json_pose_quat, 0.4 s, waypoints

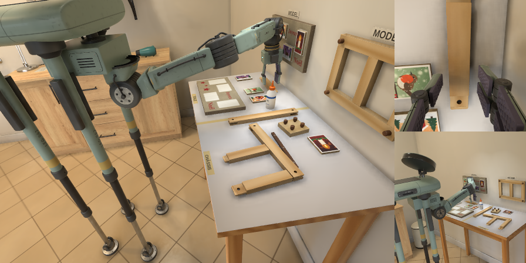R 795 346 45, 7 1 -100, 98 17 7, 50. Base. Camera 598 -685 478, -16 80 -58, 99 12 -10
{"arm": {"position": [0.795, 0.346, 0.045], "rotation": [0.021, 0.643, 0.766, 0.026], "gripper": 0.050}, "base": [0.000, 0.000, 0.000]}

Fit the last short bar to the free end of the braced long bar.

{"arm": {"position": [0.796, 0.345, 0.044], "rotation": [0.021, 0.642, 0.766, 0.028], "gripper": 0.044}}
